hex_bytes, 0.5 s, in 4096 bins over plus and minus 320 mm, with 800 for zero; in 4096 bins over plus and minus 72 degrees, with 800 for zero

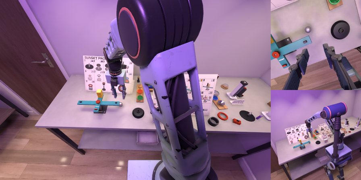R -100 508 448, 0 100 1, 99 0 -17, 43. Base. Head 0 46. Camera 695, 0 72 70, 100 0 0

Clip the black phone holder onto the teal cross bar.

800800800800800800B037F86B4800800800
